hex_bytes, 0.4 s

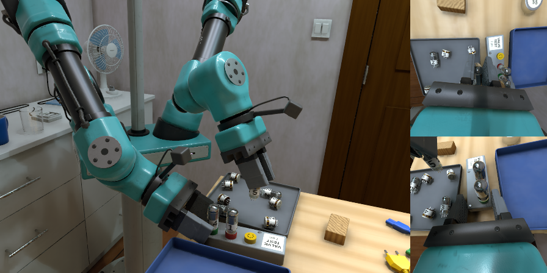R 19 330 474, 87 41 -28, -30 0 -95, 49. L 109 257 511, 42 86 -29, -56 0 -83, 18. Camera 1253, 1 34 94, 100 -4 0

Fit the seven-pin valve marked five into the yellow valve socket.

8008017FF80080080094F8549E27E66D2873A27FFF
